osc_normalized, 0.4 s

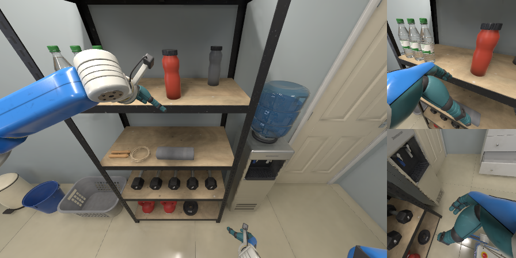R 349 -200 771, 65 38 -67, -1 -87 -50, 63, tips 15 8 125, 21 85 125, 4 86 125. L 564 144 1319, 48 -47 -74, -70 -71 -1, 96, tips 15 13 123, 21 -102 126, 4 -107 125. Base. Head 0 36. Camera 140 1 1518, 81 0 -59, 0 -100 0

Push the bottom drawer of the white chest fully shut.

[0.000, 0.000, 0.000, 0.000, 0.000, 0.000, -0.32, 0.000, 0.000, 0.000, 0.000, 0.000, 0.000, 0.000, 0.000, 0.000, -0.003, 0.001, -0.592, -0.002, 0.010, -0.012, -1.00, 0.000, 0.000, 0.000, 0.000, 0.000, 0.000, 0.000, 0.000, 0.000, 0.000, 0.000, 0.000, 0.000, 0.000]
